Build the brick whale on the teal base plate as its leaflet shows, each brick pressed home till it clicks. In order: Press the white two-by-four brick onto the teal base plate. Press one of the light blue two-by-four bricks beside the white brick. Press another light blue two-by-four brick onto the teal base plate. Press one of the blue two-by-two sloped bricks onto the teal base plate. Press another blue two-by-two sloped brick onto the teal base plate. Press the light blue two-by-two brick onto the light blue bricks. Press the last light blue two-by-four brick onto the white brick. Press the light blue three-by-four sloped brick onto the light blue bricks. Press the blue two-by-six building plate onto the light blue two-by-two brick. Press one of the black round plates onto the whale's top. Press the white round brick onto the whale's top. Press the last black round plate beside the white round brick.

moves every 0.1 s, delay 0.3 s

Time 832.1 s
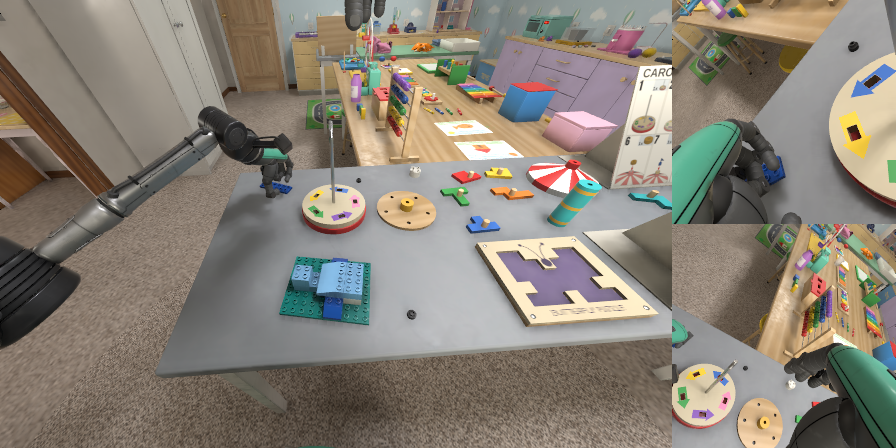C544 R504504334500600500507500600096t515488623i521606624m504606625r487607622l472604602e571495276 L460590376501600498469499405027t517482607i516424607m506456574r490460566l479461560e406556284 E505528

L492512519501502500500
L496513510
L499508504
hold
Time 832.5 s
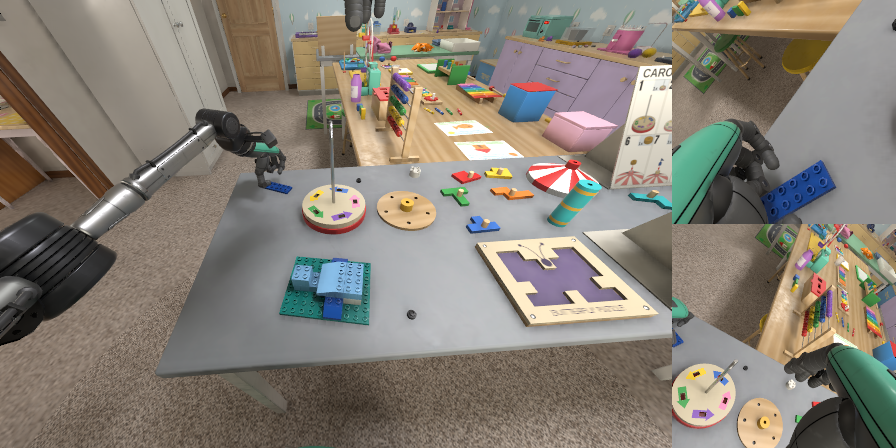C544 R504504334500600500507500600096t515488623i521606624m504606625r487607622l472604602e571495276 L451595391500600499463499407028t516483607i516424607m506456574r490460566l478461560e416553290 E505528

hold
hold
L500504499501501500500t500499500
L500509499t500497500i501503500m500500499r500500499l500500499
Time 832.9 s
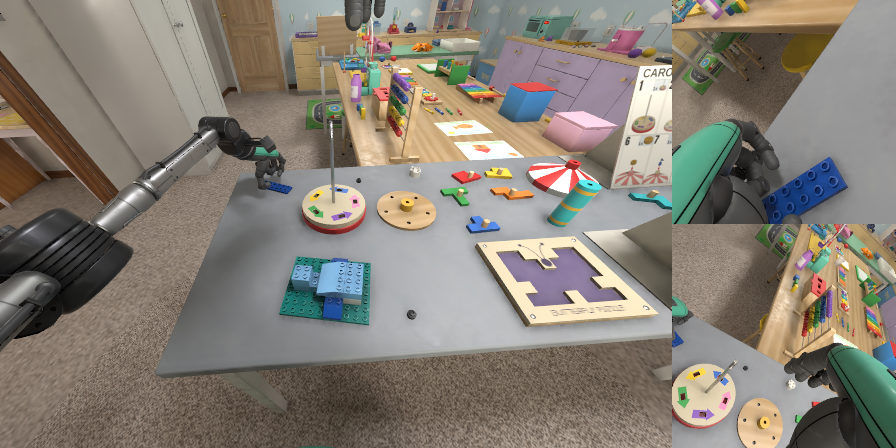C544 R504504334500600500507500600096t515488623i521606624m504606625r487607622l472604602e571495276 L450599394500600499463500407028t516483607i516424607m506456574r490460566l478461560e419553292 E505528

L500512499t500499500i500500501m500501500r499500500l501500500
L500510500m500500501
L500508500i500499500m500500501r500500501
L500506500
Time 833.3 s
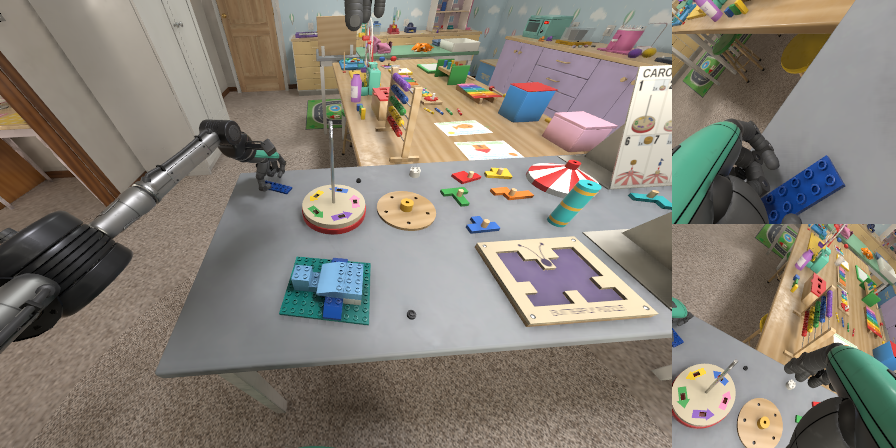C543 R504504334500600500507500600096t515488623i521606624m504606625r487607622l472604602e571495277 L450600394500600500462500408027t516482607i516424607m506456574r490460566l478461560e419554291 E505528

hold
hold
hold
Lt500495500i500505500
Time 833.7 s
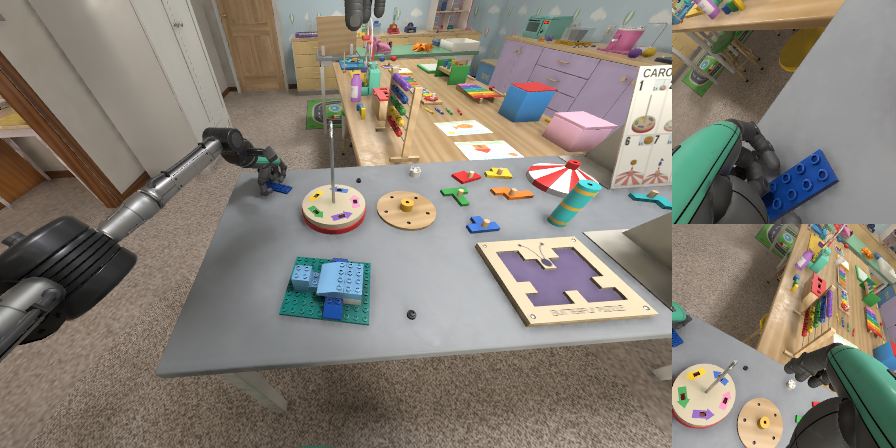C544 R504504334500600500507500600096t515488623i521606624m504606625r487607622l472604602e571495276 L450604394500600500462500408026t516482607i517424608m506456575r490460566l479461560e420556291 E505528

hold
Li500505500
Li500505500
Li500505500
Lt501499500i501505500
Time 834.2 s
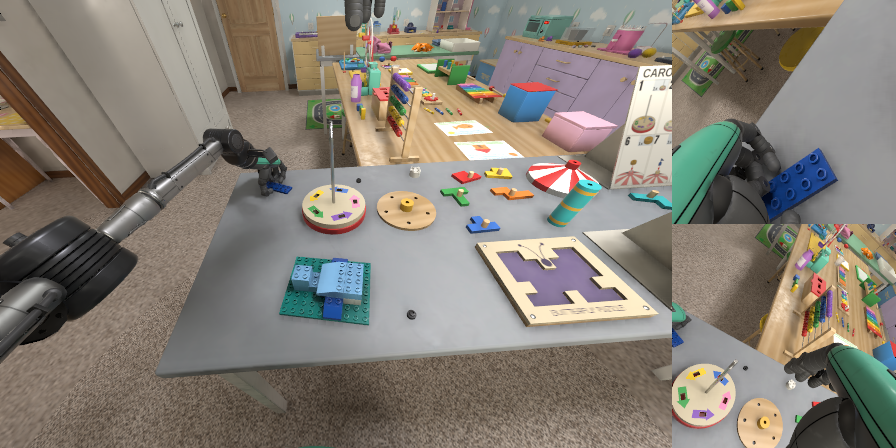C543 R504504334500600500507500600096t515488623i521606624m504606625r487607622l472604602e571495276 L450604394500600500462500408021t516478607i517428607m506456575r490460566l479461560e420556291 E505528

Lt501497500i500502500
Lt500499499i500502499m500500499r500500499
Lt500495498i501505498m500500497r500500497l500500498
Lt500492497i501508496l500500497
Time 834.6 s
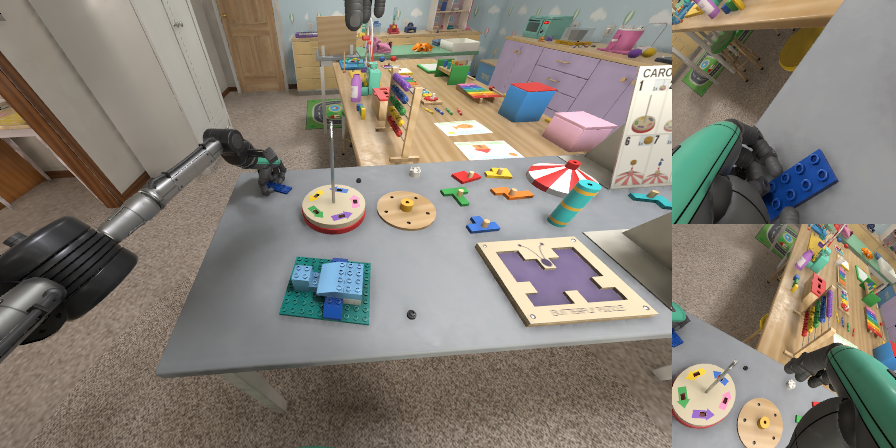C543 R504504334500600500507500600096t515488623i521606624m504606625r487607622l472604602e571495277 L450604394500600500462500408017t517477607i517433608m506456575r490460566l479461560e420556291 E505528

L500494500m500500497r500500497l501500497
L500484499t501490497i502510496m500500497r500500497l501499497
L500470499m500500497r500500497
L500459499500501500500m500500497r500500497l500500498
L501454494500504501500m500500497r500500497l500500498
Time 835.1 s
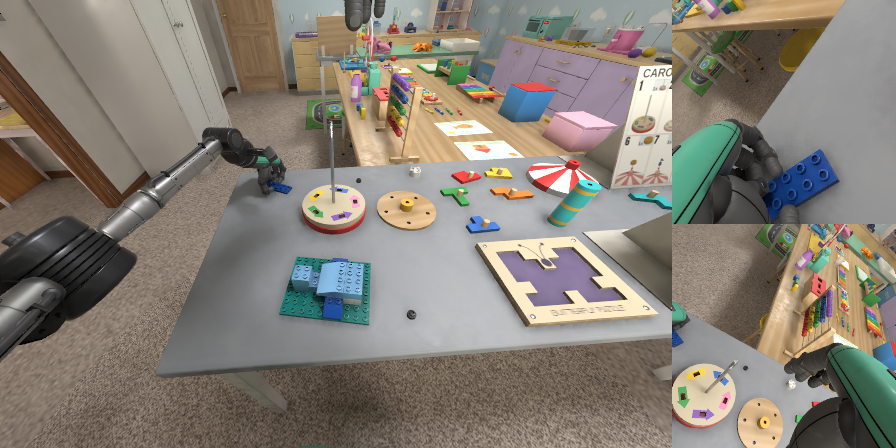C544 R504504334500600500507500600096t515488623i521606624m504606625r487607622l472604602e571495276 L450603394500600500462500408015t517475607i517433608m506456571r490460563l479461557e420556291 E505528

L504453485500508501500e486483498
L506459474500513500500m500500497r500499497l500499498
L508470462499517500500
L510484453499519500500t500491496m500500497l500499498
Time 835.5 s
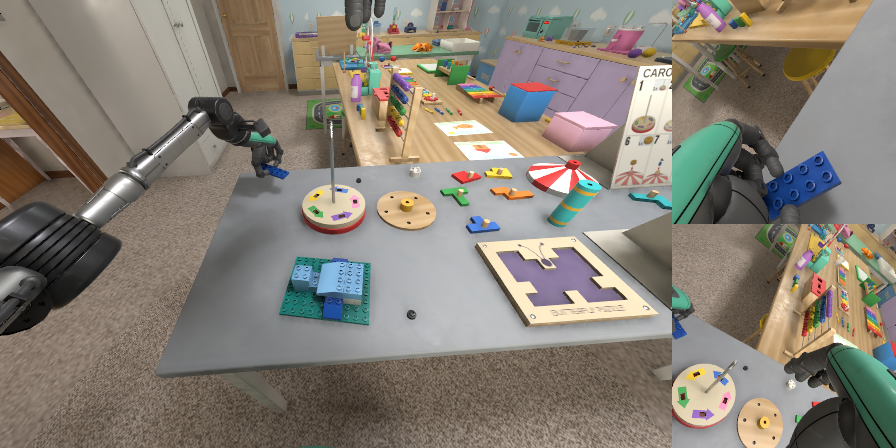C543 R504504334500600500507500600096t515488623i521606624m504606625r487607622l472604602e571495276 L450587393499600501459501409015t517475607i518433608m506456567r490460560l479461554e417551292 E505528

L512493449499519500500
L512499448499519499500m500499498r499499499l500499499
L513500448498520499500
L513501447498520500500
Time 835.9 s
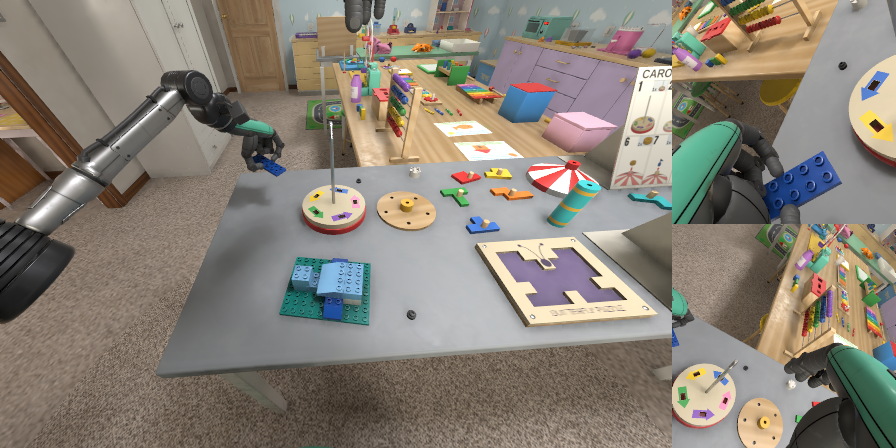C543 R504504334500600500507500600096t515488623i521606624m504606625r487607622l472604602e571495277 L454576377499600502439501421015t518475607i518433608m506456564r491459557l479459552e407549287 E505528

L513501447499520500500r500498499e479502481
L512501447499519500500
L512501447498519499500
L514500448498520499500
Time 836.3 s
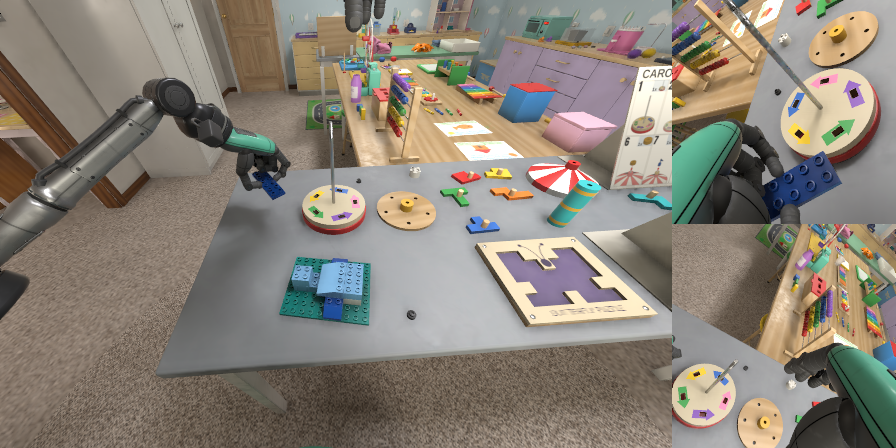C543 R504504334500600500507500600096t515488623i521606624m504606625r487607622l472604602e571495277 L460575356499600501420500440016t518475607i518433608m506455563r490459556l478459551e397553278 E505528

L516501449498520500500
L520501451499519500500
L524501453499519500500
L528504458499520500500
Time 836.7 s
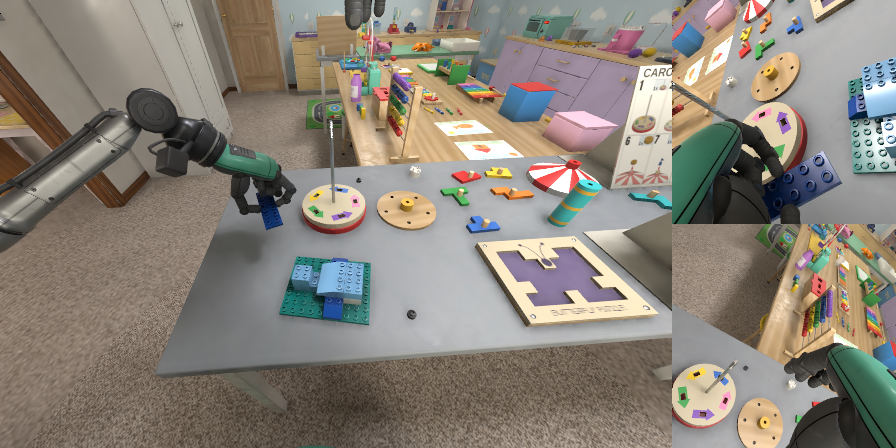C544 R504504334500600500507500600096t515488623i521606624m504606625r487607622l472604602e571495277 L465575335500600501407500464016t518475607i518433608m506455563r490457556l478459551e390553270 E505528

L530510466499520500500e510507508
L526518476499518500500
L516524487499516499500
L507527494499512499500
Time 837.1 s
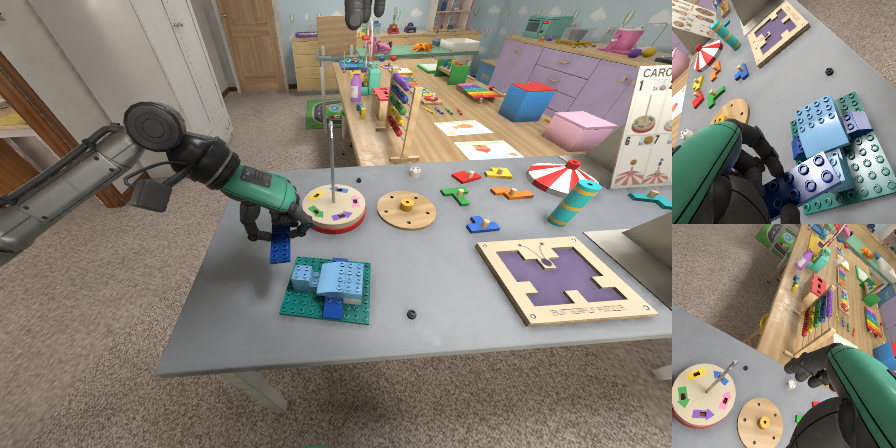C543 R504504334500600500507500600096t515488623i521606624m504606625r487607622l472604602e571495277 L475576317500600501400500491016t518475607i518433608m506455563r490457556l478459551e389555269 E505528

L502522498499507500500
L500514499500503500500
L500506500
hold
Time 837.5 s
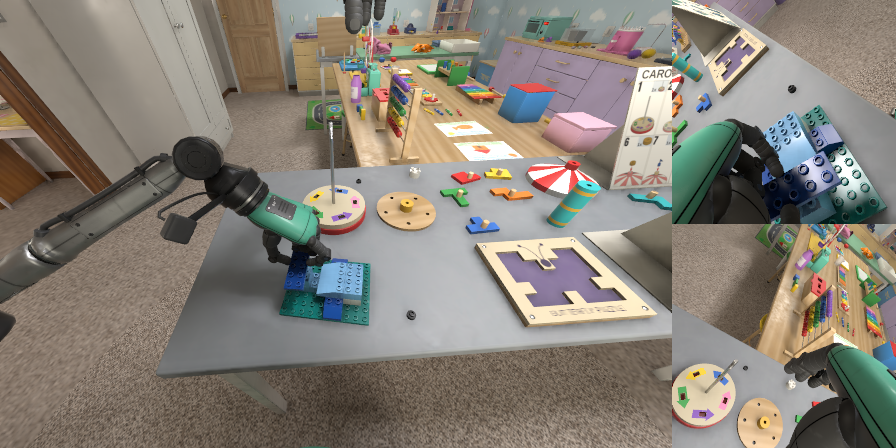C543 R504504334500600500507500600096t515488623i521606624m504606625r487607622l472604602e571495277 L481586312500600500401500511016t518475607i518433608m506455563r490457556l478459551e393559271 E505528

hold
hold
L500502501500500501500
L500505502501500502500
L501505501
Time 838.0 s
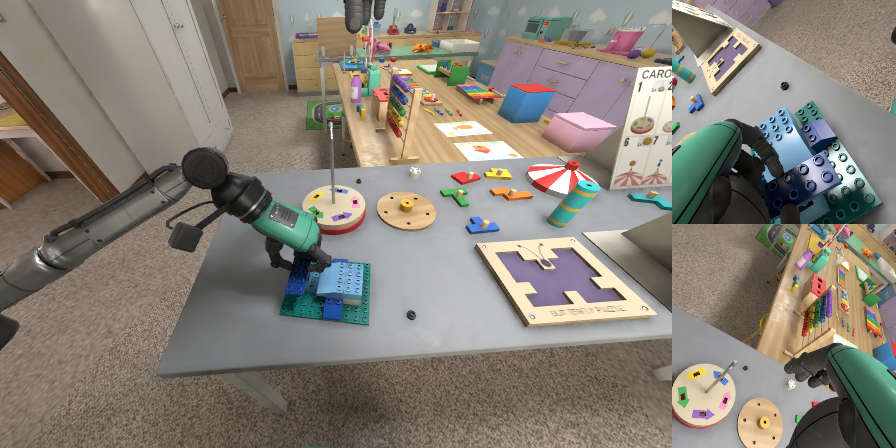C543 R504504334500600500507500600096t515488623i521606624m504606625r487607622l472604602e571495277 L481589312500600500401500512016t518475607i518433608m506455563r490457556l478459551e393561271 E505528

L501503500
L500503499
L500504500
L500503500
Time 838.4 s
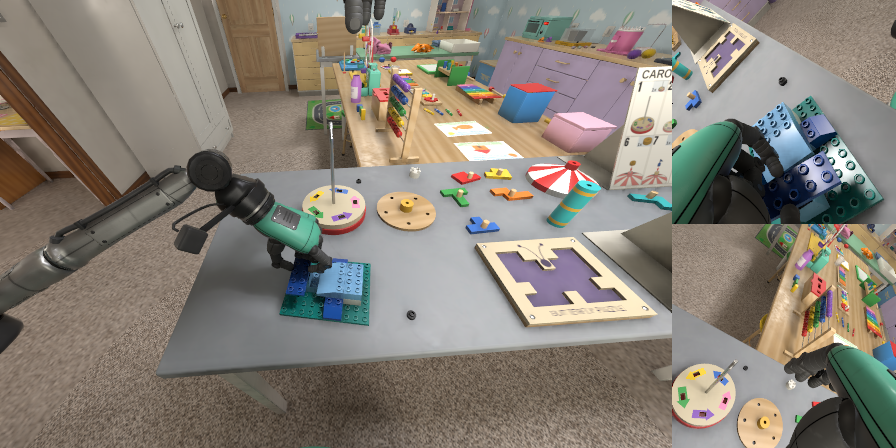C543 R504504334500600500507500600096t515488623i521606624m504606625r487607622l472604602e571495277 L481591313498600501401498512016t518475607i518433608m506455563r490457556l478459551e394561271 E505528

hold
hold
L500503500t500486494i502514494
L500507500t500485493i502516493
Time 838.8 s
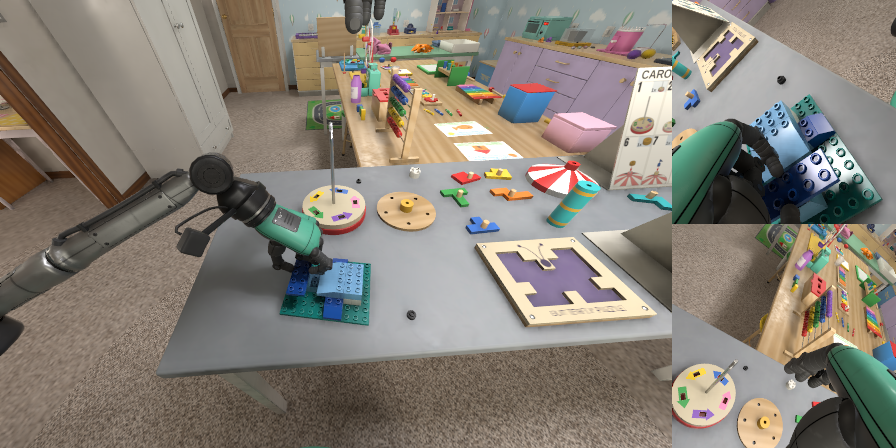C543 R504504334500600500507500600096t515488623i521606624m504606625r487607622l472604602e571495277 L481592313498600501401498512016t518475607i518433608m506455563r490457556l478459551e394562271 E505528

L500510500t500484493
L500511500
L500510500
Lt501484494i503516492
L500510500
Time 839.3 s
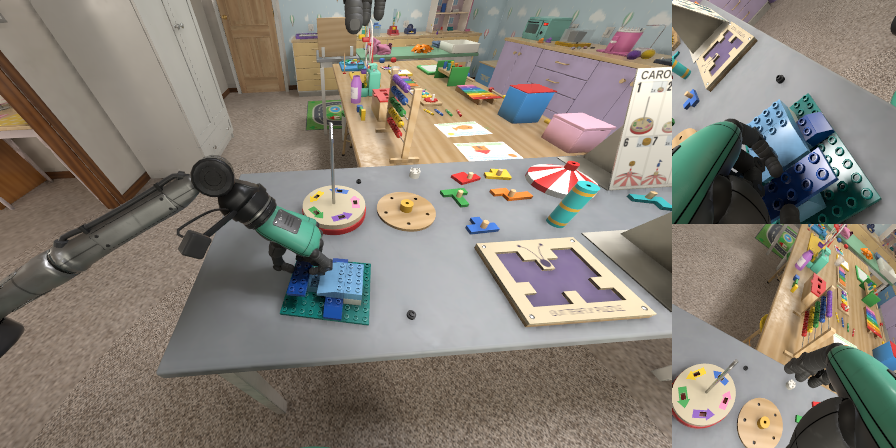C543 R504504334500600500507500600096t515488623i521606624m504606625r487607622l472604602e571496277 L481593313499600501401498512016t517475607i517433608m506455563r490457556l478459551e394562271 E505528

hold
hold
hold
hold
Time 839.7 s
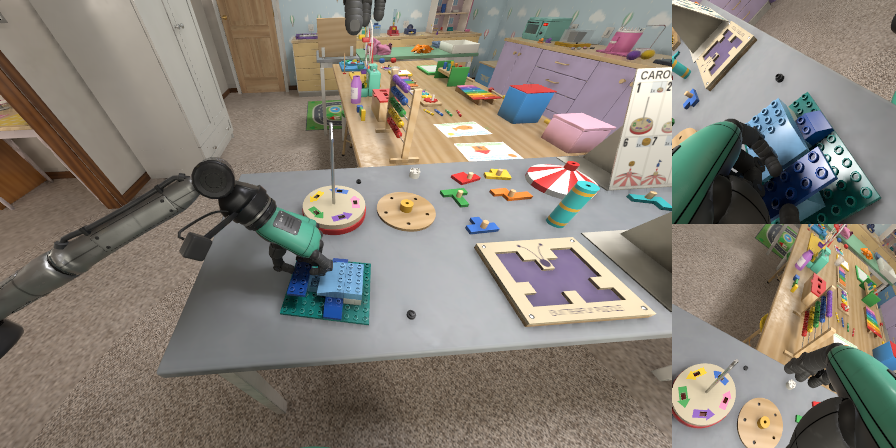C543 R504504334500600500507500600096t515488623i521606624m504606625r487607622l472604602e571496277 L481593313499600502401499512016t517475606i517433607m506455563r490457556l478459551e394562271 E505528

L500500500t500492498i501508497
Lt500501500i500501500
L500500499i500499500
L500498499t500502500i500499500
L501489498t500503500i500498500
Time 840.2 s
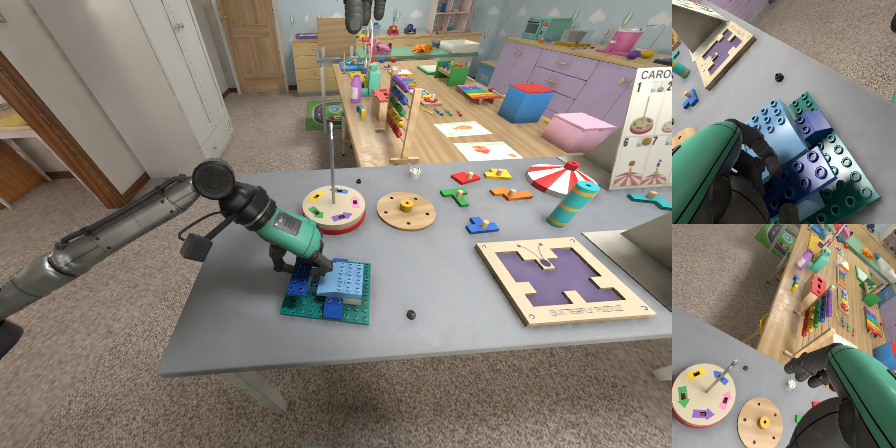C543 R504504334500600500507500600096t515488623i521606624m504606625r487607622l472604602e571496277 L481593313499600501401498512015t517474606i517433607m506455563r490457556l478459551e394562271 E505528

L505480498t500503501i500497500
L517478494500501500500t499506500i499493500m500501504r500501504l500501502
L531482489500502500500i499493500m500502507l501502505
L543489485500505500500m500501509r500502507l500501504
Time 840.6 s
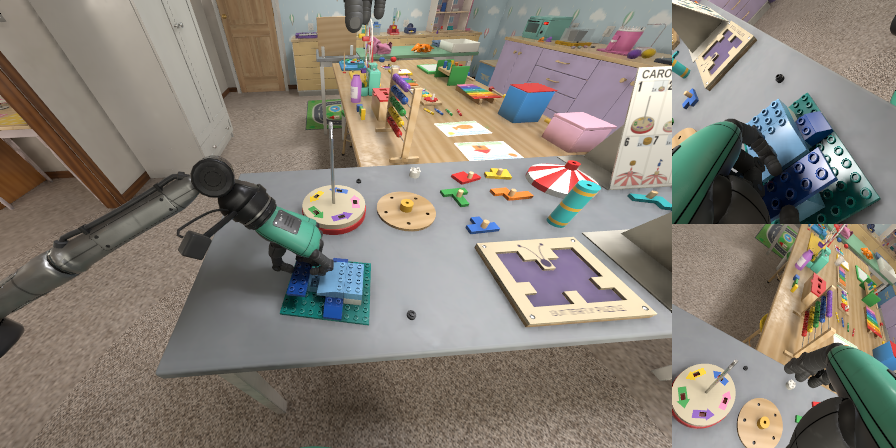C543 R504504334500600500507500600096t515488623i521606624m504606625r487607622l472604602e571495277 L482592313498600501401498512018t517477606i517432607m506455563r490457556l478459551e394562271 E505528

L549494483500508500500
L550497482500509500500t500501500m500499504r500499503l500500502
L551499482500509500500m500500502r500500502
L550501482500509499500m500500502r500500502e541502519
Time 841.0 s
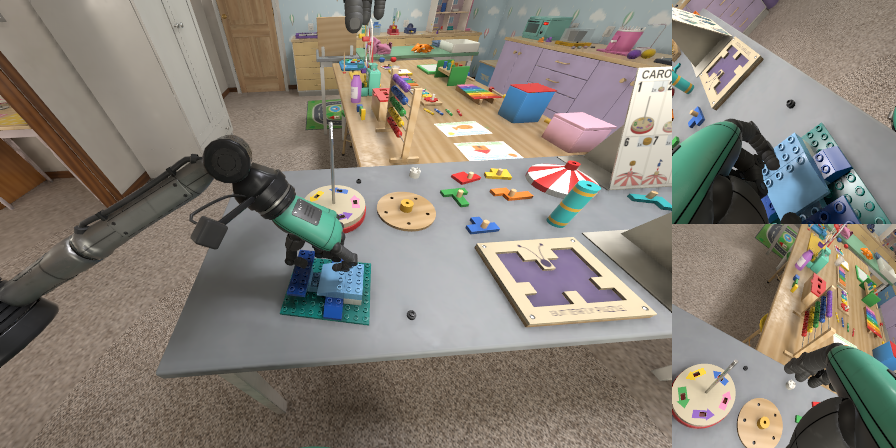C543 R504504334500600500507500600096t515488623i521606624m504606625r487607622l472604602e571495277 L493585309499600501401498516026t516482606i516424607m506457569r490458560l479460555e401562278 E505528

L549504483500509499500l500500502e540501516
L543511485500509499500
L535517488500509499500r500501501
L522523492500508499500l501500501
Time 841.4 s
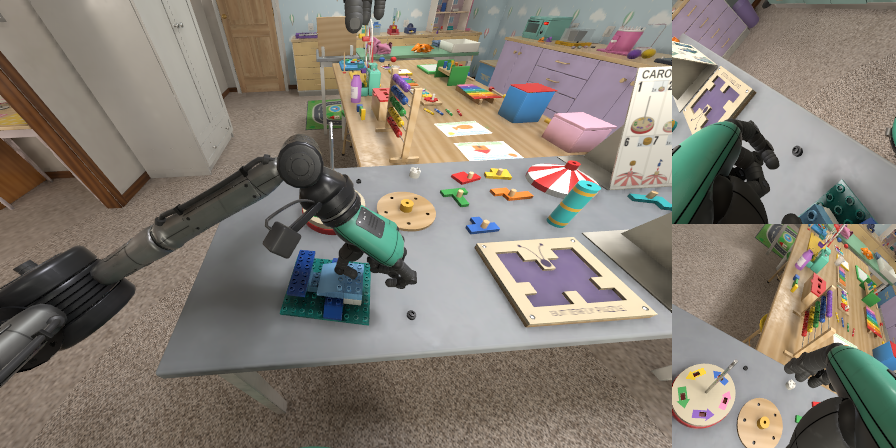C543 R504504334500600500507500600096t515488623i521606624m504606625r487607622l472604602e571495277 L514584302498600500404498528027t516482606i516424607m506457573r490459564l478460557e419564287 E505528

L511525496500507499500
L504522499500504499500
L501517500500502499500l500501501
L500510500
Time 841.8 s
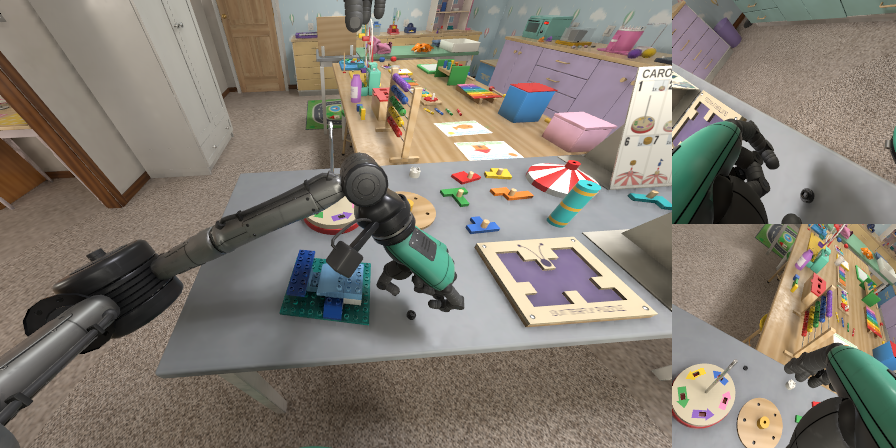C543 R504504334500600500507500600096t515488623i521606624m504606625r487607622l472604602e571495277 L528590297499600500409499540027t516482606i516424607m506457574r490460566l478460559e431566290 E505528

hold
hold
hold
L501503501t500495500i500505501
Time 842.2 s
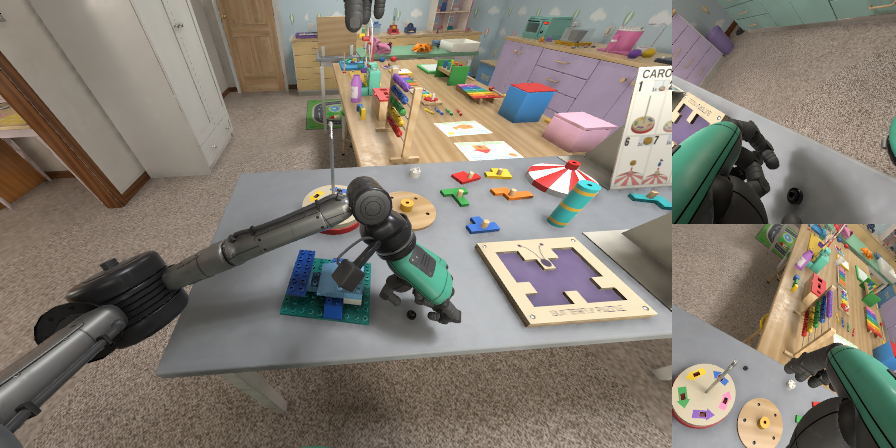C543 R504504334500600500507500600096t515488623i521606624m504606625r487607622l472604602e571495277 L530598297500600500410500544027t516482606i516424607m506457574r490460566l479461560e432569289 E505528

L502507502
L502509501
L501509500i501505500
L500507500
L500505500t500499500
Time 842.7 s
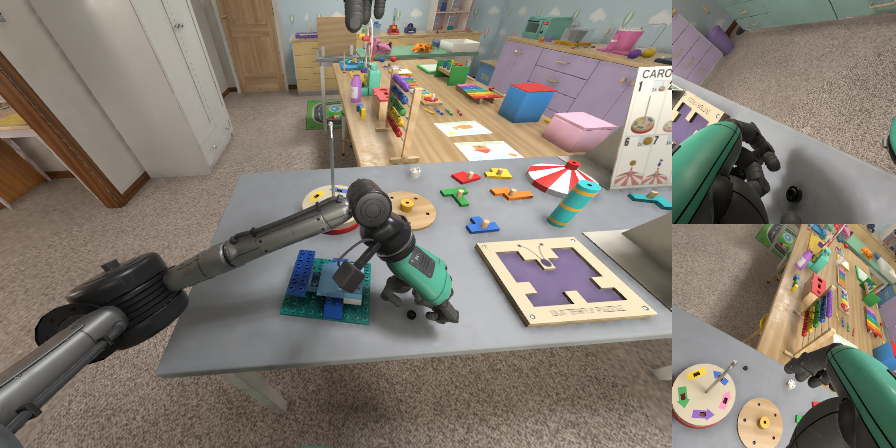C543 R504504334500600500507500600096t515488623i521606624m504606625r487607622l472604602e571495277 L530599297500600500410500544022t516479606i516427608m506457574r490460566l479461560e432570288 E505528

Lt501497500
L500501500t501499500
Lt500499499i500503499m500500499r500500499l500500499
Lt500499500i500501500m500499500r500500501
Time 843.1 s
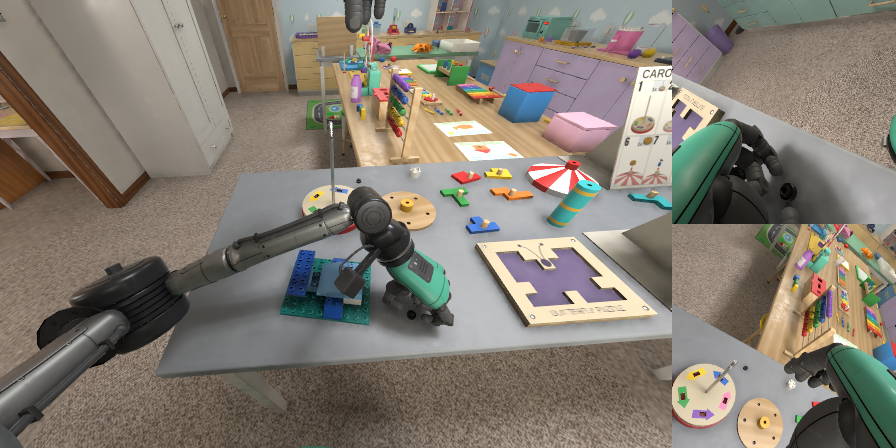C543 R504504334500600500507500600096t515488623i521606624m504606625r487607622l472604602e571495277 L530602297500600500410500544018t516477606i517432608m506457574r490460566l479461560e432571288 E505528

Li500502500m500500499r500499500
Li500502500m500500501r500500501l501500500
Lt500495500i500505500
hold
Li501505500
Lt501497500i501505500
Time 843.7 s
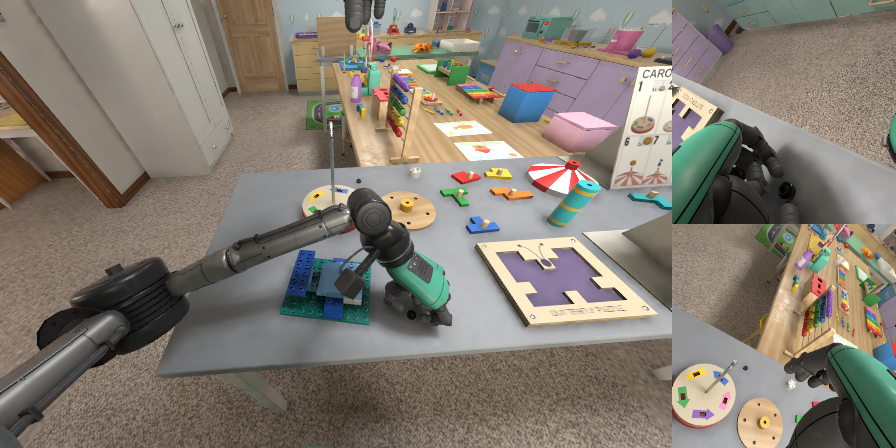C543 R504504334500600500507500600096t515488623i521606624m504606625r487607622l472604602e571495277 L530603297500600500410500544014t517474606i517434608m506457574r490460566l478461559e432571288 E505528

Li501505500
Lt500498500i500505500
Lt500497500i500505500
Lt500500499i500501499
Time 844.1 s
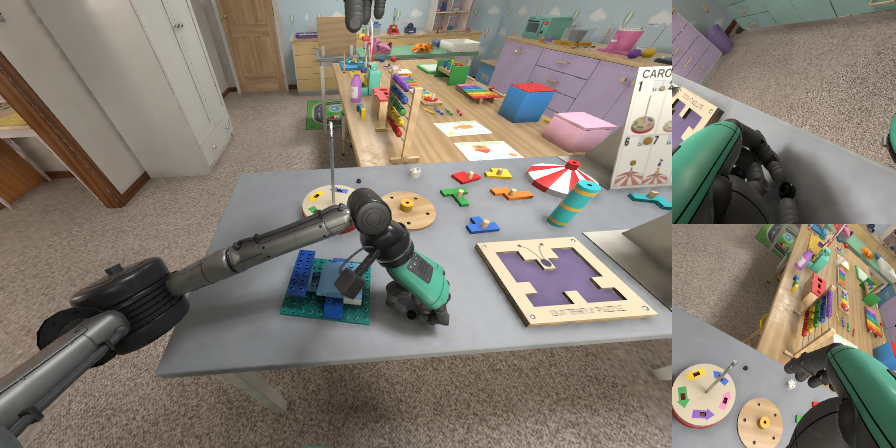C543 R504504334500600500507500600096t515488623i521606624m504606625r487607622l472604602e571495277 L530603297500600500410500544006t517469606i518440608m506457574r490460566l479461559e432571288 E505528

Lt501497498i501503497m500500498r500500498l500499499
Lt500494497i501506496m500500497r500500497l500500497
L500498500t500493497m500500497
L500490500t500493496i501508496m500500497r500500497l501500497
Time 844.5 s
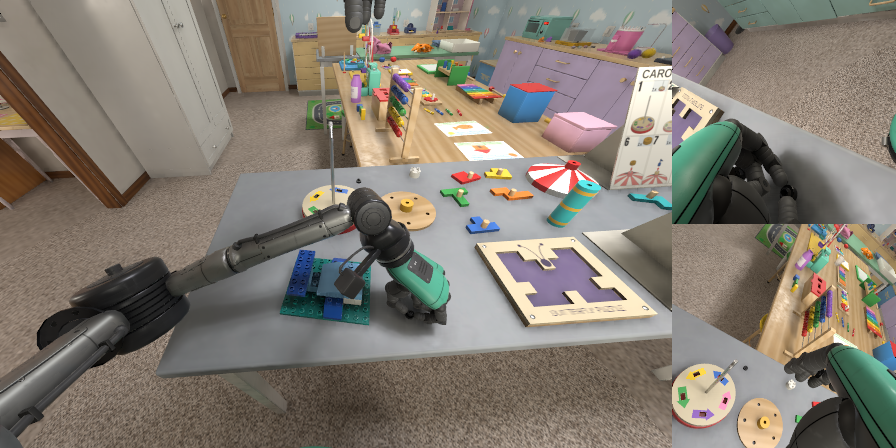C543 R504504334500600500507500600096t515488623i521606624m504606625r487607622l472604602e571495277 L530603297500600500410500544004t518469607i518443608m506457574r490460566l479461559e432571288 E505528

L499480500m500500497r500500497
L494470504m500500497r500500497l501499498
L487466510500499500500m500500497r500500497l500500498
L477470519500498500500
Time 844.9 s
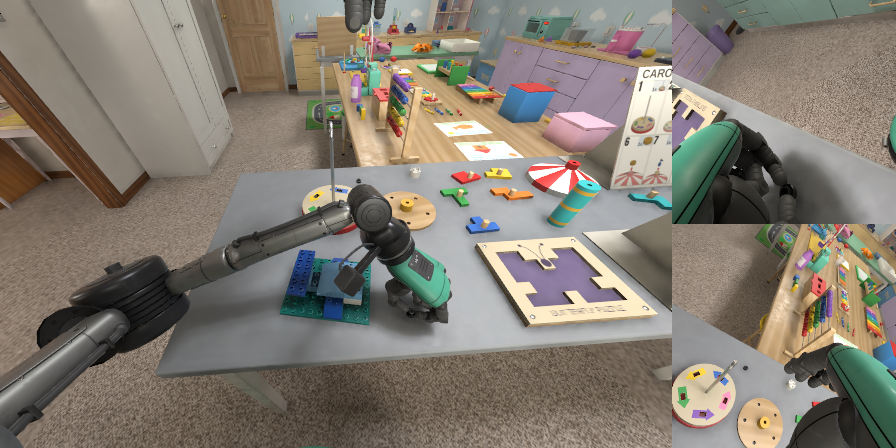C543 R504504334500600500507500600096t515488623i521606624m504606625r487607622l472604602e571495277 L530600297500600500410500544003t518467607i518442608m506456571r490460563l479461556e432571288 E505528

L468478525499497500500m500500497r500500497l500500498
L466487527499497500500e476489498
L468493526500497500500m500500497r500499498l500499498
L473498522500497501500
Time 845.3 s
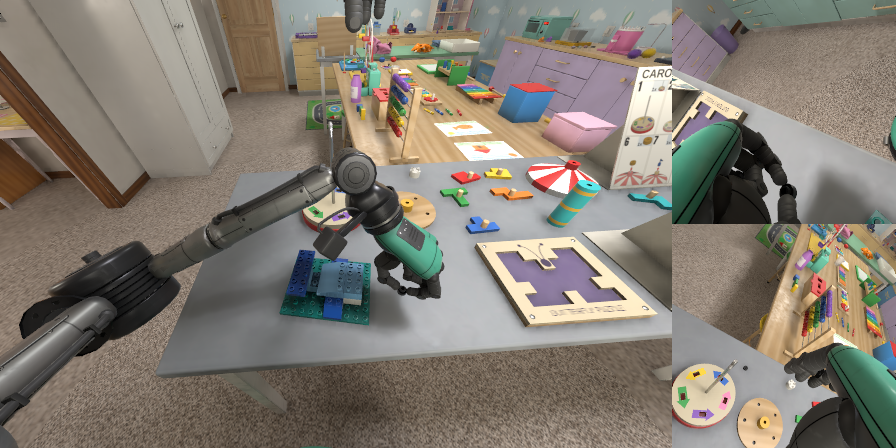C543 R504504334500600500507500600096t515488623i521606624m504606625r487607622l472604602e571495277 L523588303500600500409500542003t518467607i518442609m506456567r491460560l479461554e430566290 E505528

L478502518500497501500
L485506512i502509495m500499498r499499499l500499499
L491509507
hold
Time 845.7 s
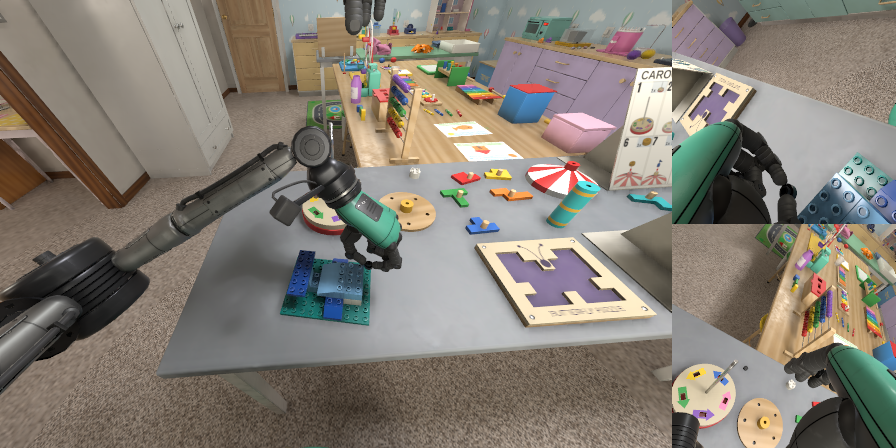C543 R504504334500600500507500600096t515488623i521606624m504606625r487607622l472604602e571495277 L511586313500600500408500538003t518467607i518442609m506456564r491460557l479460552e421563289 E505528

L499502501t500494497m500499500r500498499l500499500
L500500500
hold
L501500499
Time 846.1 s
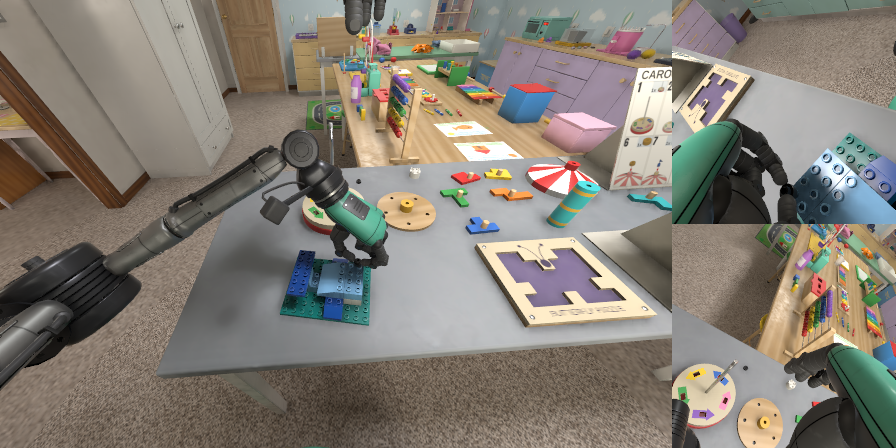C543 R504504334500600500507500600096t515488623i521606624m504606625r487607622l472604602e571495277 L508588316500600500407500537003t518467607i519442609m506455562r490459557l478459551e418563287 E505528

L502502500
L504505500
L503505500
L502503499
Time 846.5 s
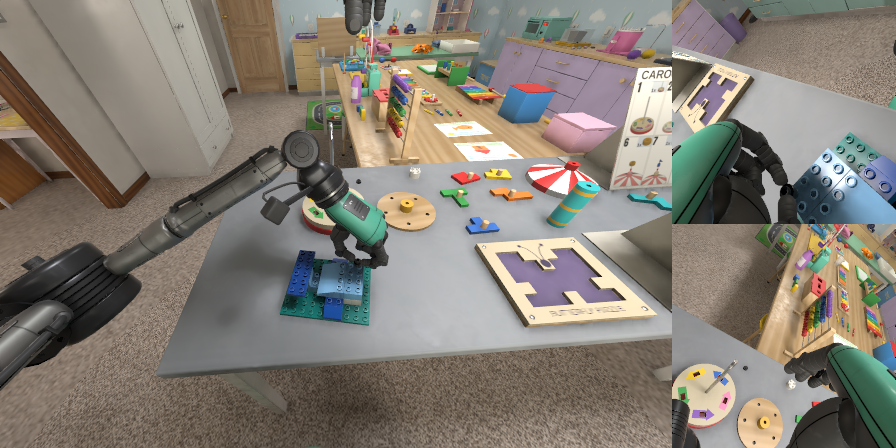C543 R504504334500600500507500600096t515488623i521606624m504606625r487607622l472604602e571495277 L508589316500600500407500537004t518467607i519442608m506455563r490457556l478458551e418563288 E505528

L500503500
L500503500
L500502500
hold
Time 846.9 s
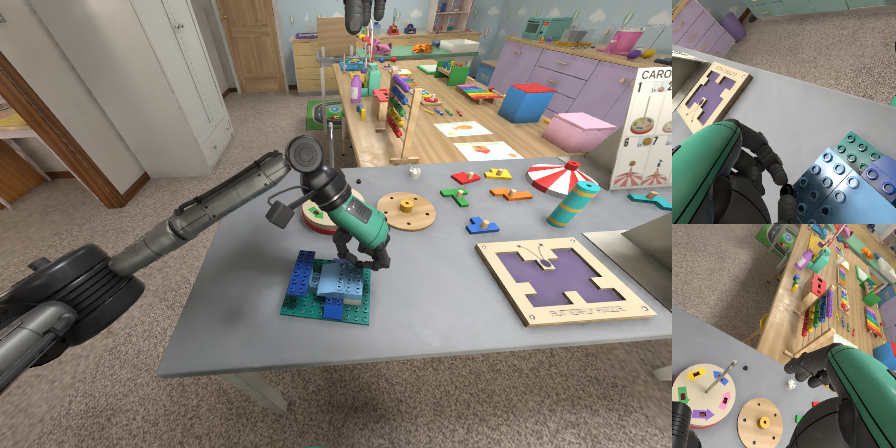C543 R504504334500600500507500600096t515488623i521606624m504606625r487607622l472604602e571495277 L509591316500600500407500537004t518467607i519442608m506455563r490457556l478458551e419564287 E505528

hold
L500502500
L500503500
L500504499
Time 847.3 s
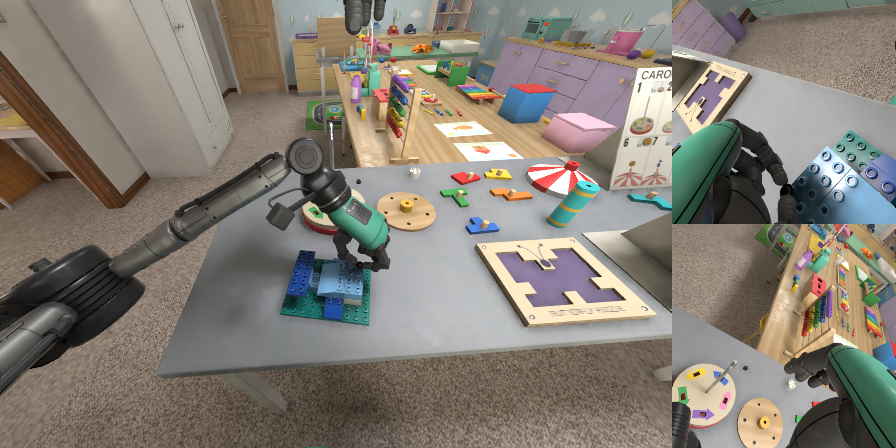C543 R504504334500600500507500600096t515488623i521606624m504606625r487607622l472604602e571495277 L509591316500600500407500537004t518467607i519442608m506455563r490457556l478458551e419564287 E505528

L500504499
L500503500
L500504500
hold
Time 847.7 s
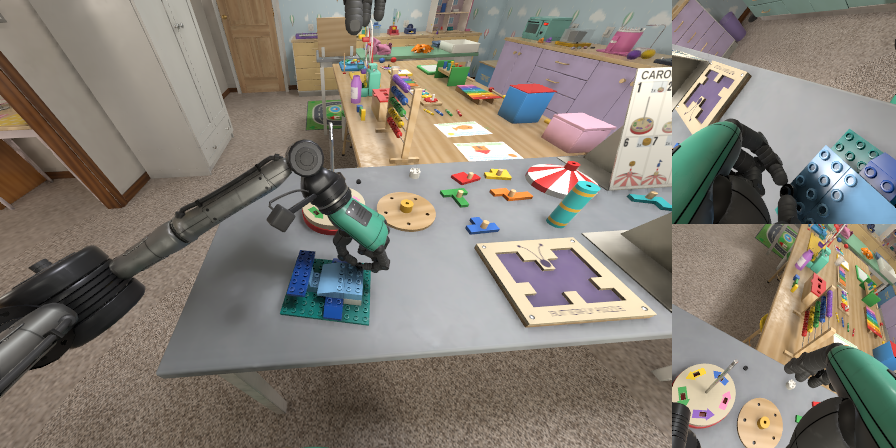C543 R504504334500600500507500600096t515488623i521606624m504606625r487607622l472604602e571496277 L509592316500600500407500537004t518467607i519442608m506455563r490457556l478458551e419565287 E505528

L500505500
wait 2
L500500500t500497498i500505498
Lt500500501i500501500
L500499500t500501500i500499500
L499497500t500502500i500498500
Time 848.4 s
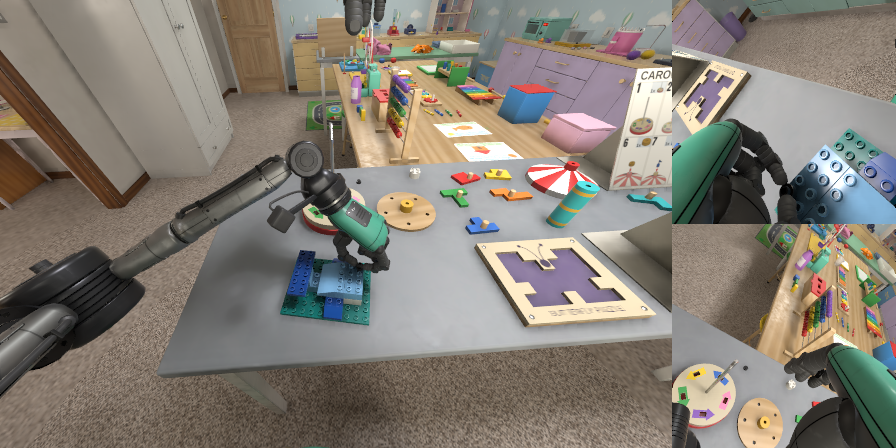C543 R504504334500600500507500600096t515488623i521606624m504606625r487607622l472604602e571496277 L509592316500600500407500537004t518467607i519442608m506455563r490457556l478458551e419565287 E505528

L499489500t500503500i500497500
L497481502t500506501i499492500m500501504r500502502l500501501
L490479510500496500500t499507501i499491500m500501506r500503504l501502505
L481481519500491500500t499504500r500502506l500502503
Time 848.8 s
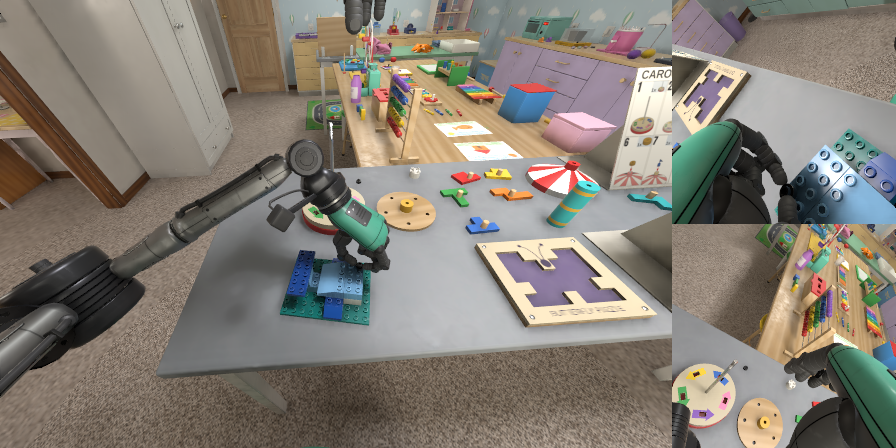C543 R504504334500600500507500600096t515488623i521606624m504606625r487607622l472604602e571495277 L508592316500600500407500537005t518468607i518441608m506455563r490457556l478458551e419565287 E505528

L475486525500483500500t499501499m500500506r500501504l501502506
L473492527500475500500m500500505
L472496528500470500500t500500499m500501505r500500502
L472497527500469500500i500500499r500500502l500500502
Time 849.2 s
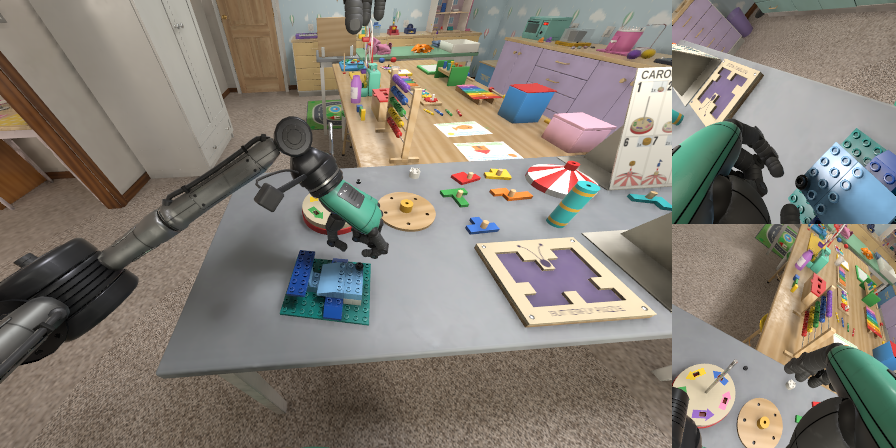C543 R504504334500600500507500600096t515488623i521606624m504606625r487607622l472604602e571495277 L504584320500600500405500532016t517475608i517432608m506456568r490460560l478460554e417562288 E505528

L474498526500469500500r500500502
L477498523500470500500r500500502
L481498519501477500500r500500502e485494492
L485499515501485500500
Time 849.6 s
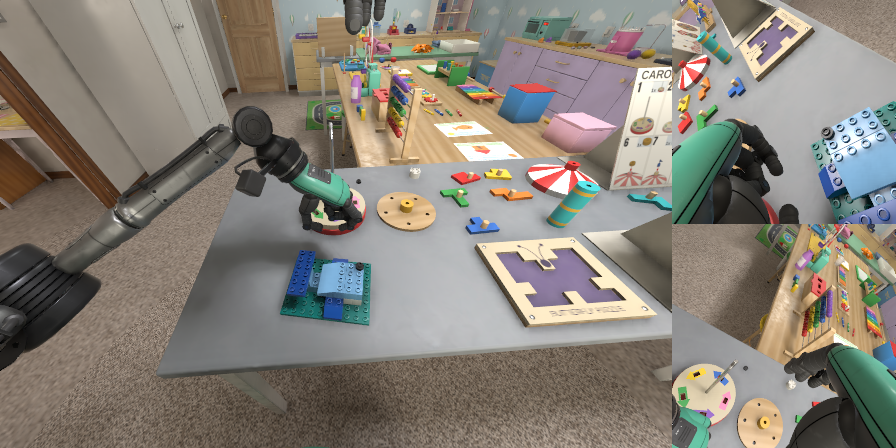C543 R504504334500600500507500600096t515488623i521606624m504606625r487607622l472604602e571495277 L493582331500600500400500493016t517475606i517431608m506457574r490460563l479461558e408560284 E505528

L491499509501493500500
L497499503500497500500
hold
hold
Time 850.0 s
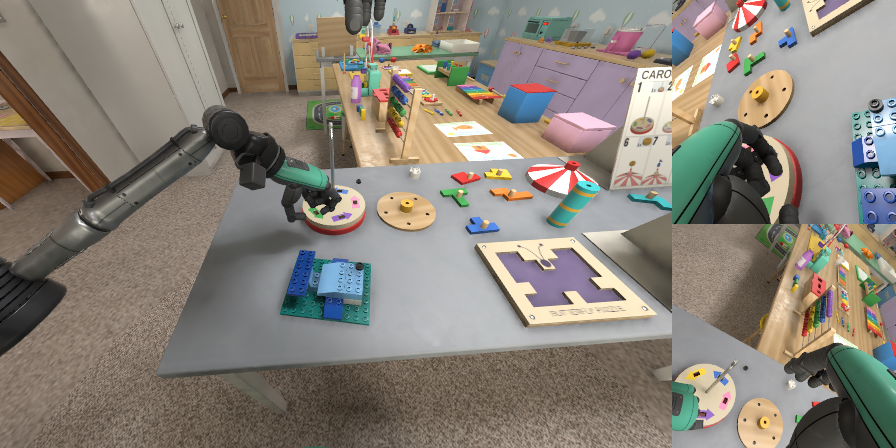C543 R504504334500600500507500600096t515488623i521606624m504606625r487607622l472604602e571495277 L485581339500600500408500461016t517475606i517431607m506457574r490460565l479461559e402558280 E505528

hold
B501496501
B502489502
B503480503
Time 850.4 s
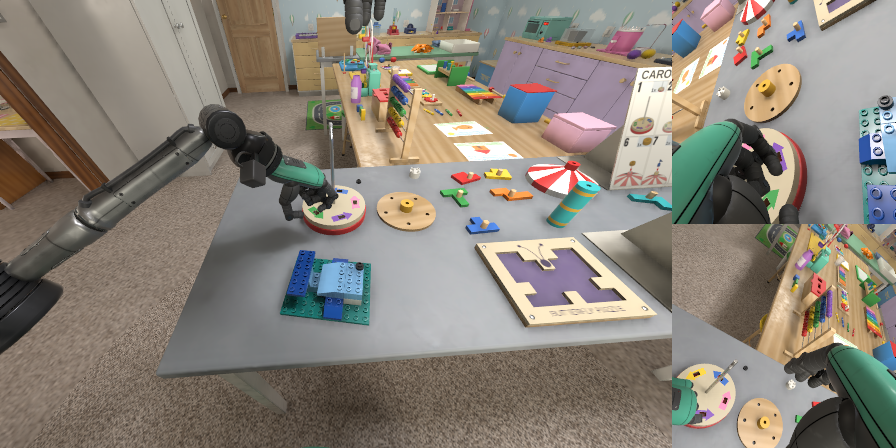C543 R504504334500600500507500600096t515488623i521606624m504606625r487607622l472604602e571495277 L484581340500600500409500458016t517475606i517431607m506457574r490460566l479461559e401558280 E505528

B504472504
B506464506
B507456508
B508449509
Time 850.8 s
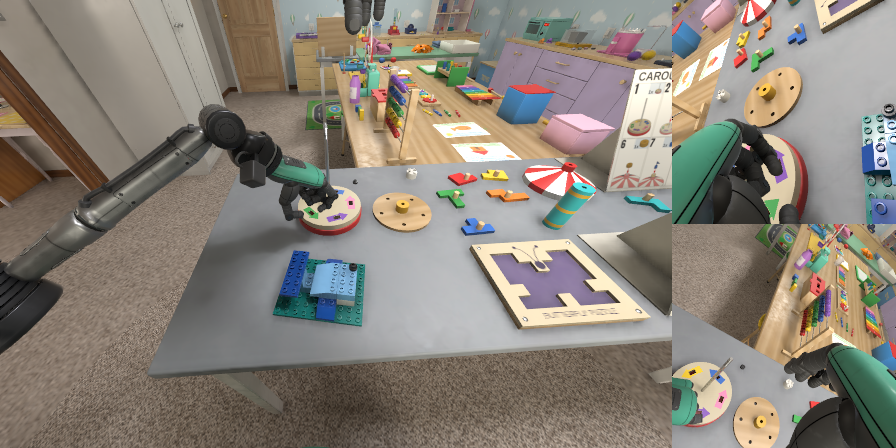C543 R504504334501600500507500600096t515488623i521606624m504606625r487607622l472604602e570495276 L484581340500600500409500458016t517475606i517431607m506457574r490460566l479461559e401558280 E505528

B509444509
B511439510
B511434511
B512430512
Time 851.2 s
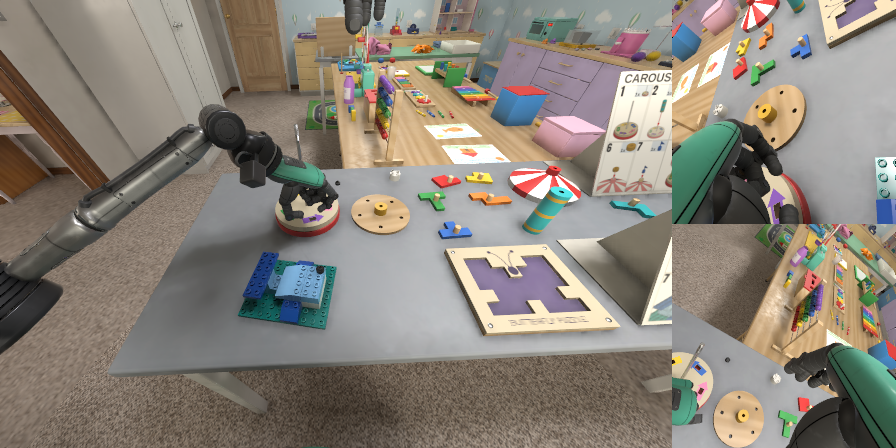C543 R504504334501600500507500600096t515488623i521606624m504606625r487607622l472604602e569495276 L484581340500600500409500458016t517475606i517431607m506457574r490460566l479461559e399558280 E505528

B512428512
B513426512
B512426512
B512426512
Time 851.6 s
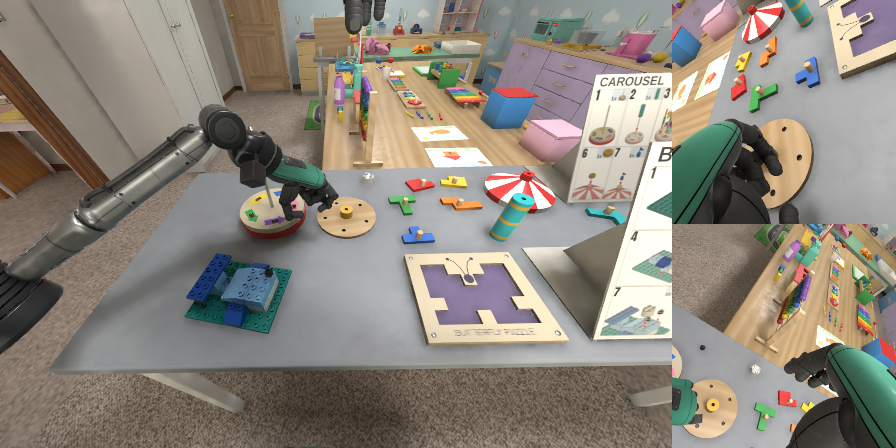C543 R504504334500600500507500600096t515488623i521606624m504606625r487607622l472604602e568495276 L484581340500600500409500458016t517475606i517431607m506457574r490460566l479461559e398558280 E505528

B512428512
B512430512
B511434511
B510438510
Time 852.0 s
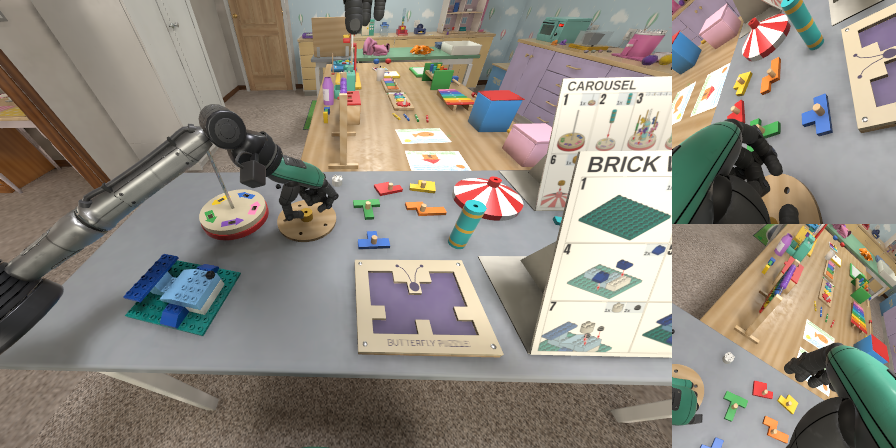C543 R504504334500600500507500600096t515488623i521606624m504606625r487607622l472604602e567495276 L484581340500600500409500459016t517475606i517431607m506457574r490460566l479461559e398558280 E505528

B510444509
B509450509
B507457508
B505464506
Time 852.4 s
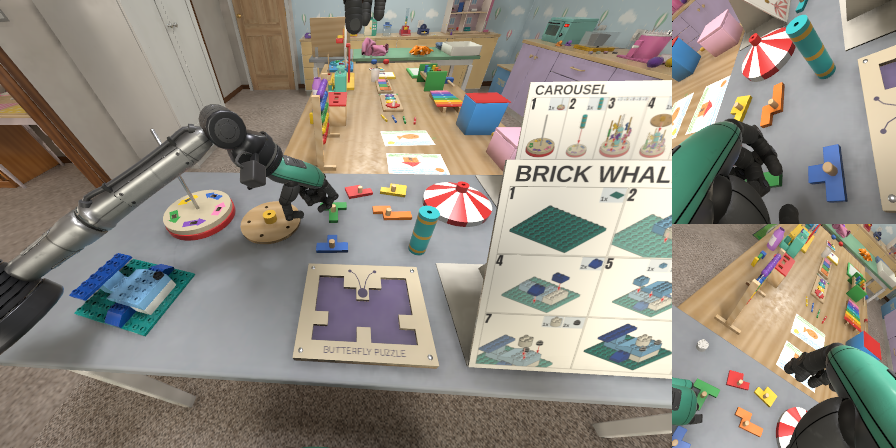C543 R504504334500600500507500600096t515488623i521606624m504606625r487607622l472604602e568495276 L484581340500600500409500459016t517475606i517431607m506457574r490460566l479461559e398558280 E505528

B504472504
B504480503
B502488502
hold
